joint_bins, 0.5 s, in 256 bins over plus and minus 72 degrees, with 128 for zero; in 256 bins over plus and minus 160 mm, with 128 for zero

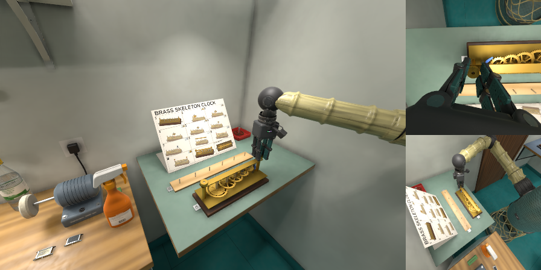R joints 134 70 59 115 -72 -95 -137, 610 -405 974, -1 0 -100, 2 100 0, 24. Torso joints 472. Base. Camera 138 -25 1350, 86 -24 -46, -27 -96 0

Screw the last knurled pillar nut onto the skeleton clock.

128 128 128 128 128 128 127 35 128 128 128 128
